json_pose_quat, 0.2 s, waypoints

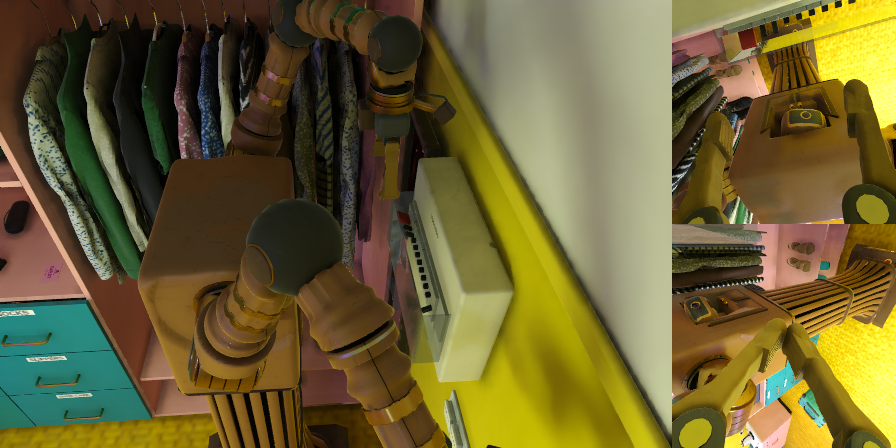R 283 -364 1392, -6 74 -67, -17 -67 -72, 0. L 300 -7 1561, 0 0 -100, 0 -100 0, 100. Camera 178 -645 2039, 5 73 -68, 100 -7 0
{"right": {"position": [0.283, -0.364, 1.392], "rotation": [0.401, -0.912, 0.063, 0.063], "gripper": 0.000}, "left": {"position": [0.300, -0.007, 1.561], "rotation": [0.002, -1.000, -0.001, 0.000], "gripper": 0.100}}

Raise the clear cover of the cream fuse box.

{"right": {"position": [0.260, -0.349, 1.340], "rotation": [0.485, -0.870, 0.073, 0.051]}, "left": {"rotation": [0.002, -1.000, 0.000, 0.000]}}
